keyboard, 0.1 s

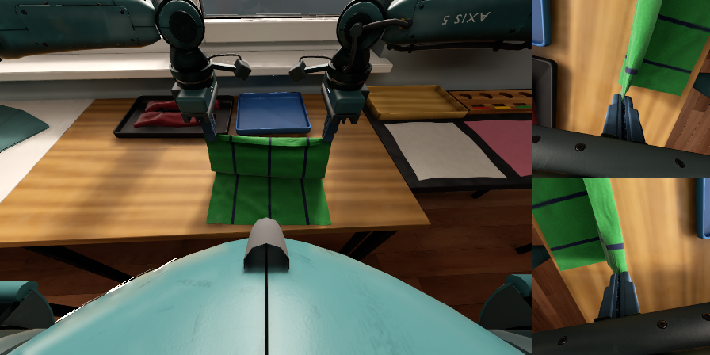R 140 291 354, 1 100 3, 0 -3 100, 2. L -124 290 355, 0 100 3, 1 3 -100, 2. Base. Head 0 52. Camera 433, 0 78 62, 100 0 0

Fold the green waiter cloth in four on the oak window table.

R> f5 w7 k1 x2 L> f5 w7 k1 x1
